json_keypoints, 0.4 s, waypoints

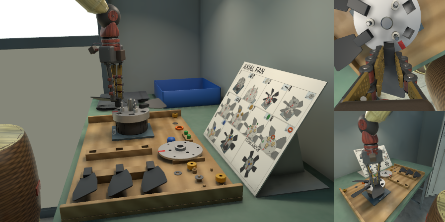R 478 153 155, 0 -1 -100, -57 -82 0, 19. Base. Camera 416 -909 387, 23 93 -28, 97 -24 -3
{"arm": {"points": [477.6, 153.9, 275.2, 489.1, 169.1, 155.1, 466.9, 136.9, 155.2]}, "base": [0.0, 0.0, 0.000]}

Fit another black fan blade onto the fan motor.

{"arm": {"points": [477.9, 154.0, 273.2, 486.9, 166.0, 153.1, 469.0, 140.1, 153.3]}, "base": [0.1, 0.2, 0.000]}
